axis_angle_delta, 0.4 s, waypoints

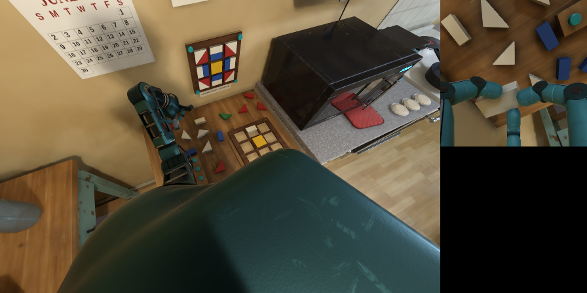R 524 -213 150, 1 0 -100, -12 99 0, 25, tips 0 -25 137, 12 7 132, -21 12 137. Base. Head -46 62. Camera 74 -46 742, 32 -33 -89, -72 -69 0

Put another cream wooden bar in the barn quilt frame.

position: -12.2 -7.1 -3.2; rotation: -0.02 0.17 0.99 2.3; gripper: 1.0; thumb: 0.0 0.8 -0.5; index: 0.1 0.0 0.1; middle: 1.1 -0.6 -0.7
base: 0.0 0.0 0.0
